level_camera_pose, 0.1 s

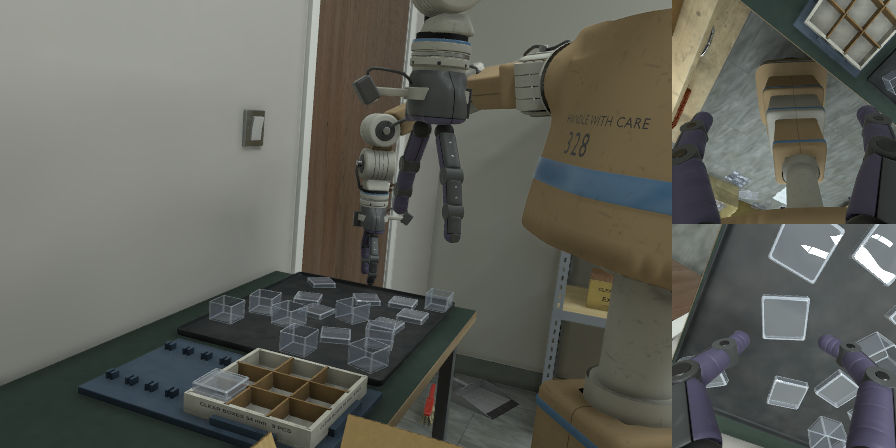R 96 354 1323, 0 100 0, 11 0 -99, 62, tips 0 -39 146, 0 39 146. L 102 108 663, 0 100 0, -24 0 97, 126, tips 0 75 146, 0 -74 147. Base. Camera 422, 1 19 98, 100 -8 0
R524588581500600500511500401062t500500500i500500500 L526527416500600500476500597126t500500500i500500500 B500500500

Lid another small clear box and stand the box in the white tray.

R524590581500600500511500401062i500501500
